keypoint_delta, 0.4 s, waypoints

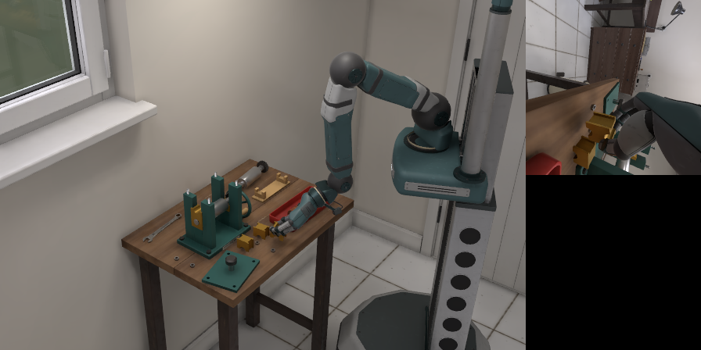R 48 1203 1678, -74 60 30, -37 0 -93, 22, tips 16 27 124, 24 64 126, 7 64 125. Base. Camera 1266, 0 52 85, 100 0 0

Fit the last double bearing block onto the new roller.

R501404500494499487505498514t503526490i498486496m499488495 B500500500
